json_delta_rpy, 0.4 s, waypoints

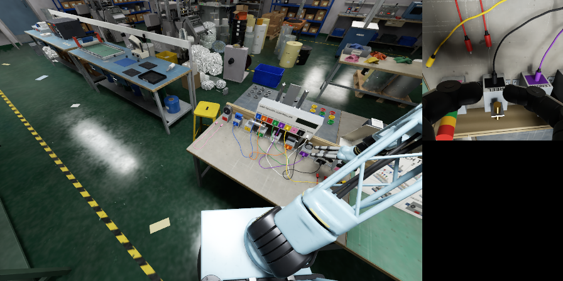R 427 -557 171, 22 -6 -97, 66 74 10, 23, tips 0 -24 157, 30 124 158, 0 22 160, -30 124 158. Base. Camera 18 199 902, 65 -3 -76, -5 -100 0

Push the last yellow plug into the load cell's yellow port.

{"arm": {"position": {"x": -59.9, "y": -75.9, "z": -20.6}, "rotation": {"roll": -1.9, "pitch": 1.4, "yaw": -2.3}, "thumb": {"thumb_x": 0.0, "thumb_y": 0.1, "thumb_z": 0.0}, "index": {"index_x": 0.0, "index_y": -0.1, "index_z": -0.4}, "middle": {"middle_x": 0.0, "middle_y": 0.6, "middle_z": -0.2}, "ring": {"ring_x": 0.0, "ring_y": 0.2, "ring_z": -0.6}}, "base": {"forward": 0.1, "left": 0.0, "turn_left": 0.0}}
